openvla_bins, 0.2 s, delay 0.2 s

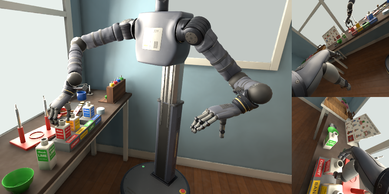R -419 121 930, -4 95 31, -52 24 -82, 48, tips 15 15 124, 24 78 126, 6 78 125, -10 41 64, -22 40 58. L 234 130 702, -30 90 31, 95 28 12, 96, tips 15 12 123, 21 -106 124, 4 -106 125, -13 -107 122, -28 -104 102. Base. Camera 1362, 4 -94 -33

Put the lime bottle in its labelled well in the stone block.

128 113 111 129 115 123 127 128 128 128 128 128 128 128 128 128 128 127 128 128 128 128 128 128 128 128 128 128 255 128 128 128 128 128 128 128 128 128 128 128 128 128 128 128 128 128 128
